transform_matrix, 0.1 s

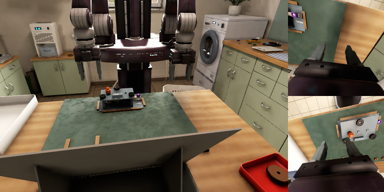R 333 -238 162, 0 1 -100, 0 100 1, 60. L 380 136 148, 0 0 -100, 0 100 0, 65. Base. Camera 1026 -135 444, -86 15 -49, 17 99 1
right matrix: -1.000 0.001 -0.001 0.333 0.001 1.000 0.009 -0.238 0.001 0.009 -1.000 0.162; gripper: 0.060
left matrix: -1.000 0.003 -0.002 0.380 0.003 1.000 -0.004 0.136 0.002 -0.004 -1.000 0.148; gripper: 0.065
base: 0.000 0.000 0.000

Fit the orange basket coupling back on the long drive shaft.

right matrix: -1.000 0.001 -0.001 0.330 0.001 1.000 0.005 -0.278 0.001 0.005 -1.000 0.177; gripper: 0.063
left matrix: -1.000 0.003 -0.001 0.380 0.003 1.000 -0.003 0.136 0.001 -0.003 -1.000 0.148
